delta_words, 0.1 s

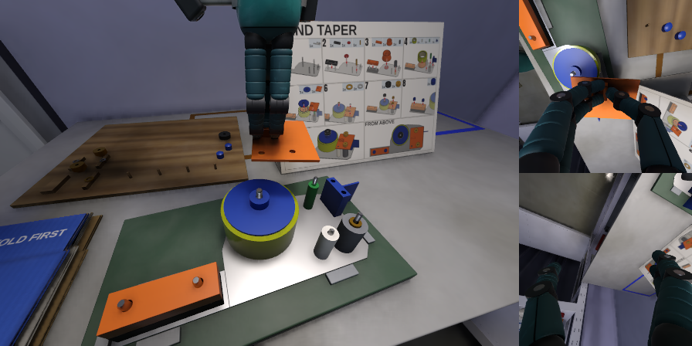R 331 -20 6, 26 94 22, -66 0 75, 126, tips 0 -75 146, 12 74 147, -12 74 147. L 9 97 214, 0 100 -1, 2 1 100, 0, tips 0 9 145, 12 -9 146, -12 -8 147. Base. Head 28 40. Camera 255, 0 64 77, 100 0 0

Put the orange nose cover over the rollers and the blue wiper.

R right 0 L right 44 up 9 near 37 ccw 10 close 1t500481491i500513494m500515493 B500500500 E500500
